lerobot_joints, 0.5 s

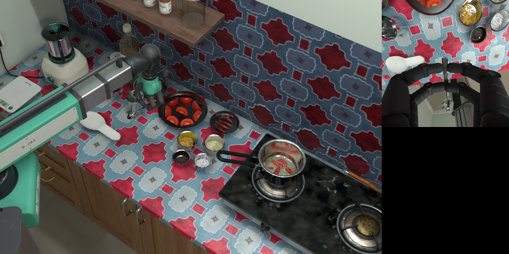R joints 56 84 84 0 -96 90, 402 -511 1055, -6 9 -99, -83 -56 0, 4, tips 19 -10 130, 18 10 131, -18 5 128, -18 -8 131. Torso joints 970. Camera -875 -470 2481, 62 -10 -78, -16 -99 0
{"j1.pos": 55.5, "j2.pos": 83.8, "j3.pos": 83.8, "j4.pos": 0.1, "j5.pos": -96.3, "j6.pos": 90.5, "grip.pos": 3, "thumb_x.pos": 18.8, "thumb_y.pos": -9.9, "thumb_z.pos": 130.4, "index_x.pos": 18.4, "index_y.pos": 9.8, "index_z.pos": 131.0, "middle_x.pos": -18.4, "middle_y.pos": 5.3, "middle_z.pos": 128.1, "ring_x.pos": -18.4, "ring_y.pos": -7.6, "ring_z.pos": 130.8, "t1.pos": 969.6}

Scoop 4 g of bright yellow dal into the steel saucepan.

{"j1.pos": 55.6, "j2.pos": 83.9, "j3.pos": 83.9, "j4.pos": 0.2, "j5.pos": -96.3, "j6.pos": 90.5, "grip.pos": 0, "thumb_x.pos": 18.7, "thumb_y.pos": -7.2, "thumb_z.pos": 128.8, "index_x.pos": 19.4, "index_y.pos": 2.8, "index_z.pos": 127.0, "middle_x.pos": -18.4, "middle_y.pos": 3.9, "middle_z.pos": 128.3, "ring_x.pos": -18.4, "ring_y.pos": -3.0, "ring_z.pos": 128.0, "t1.pos": 947.9}
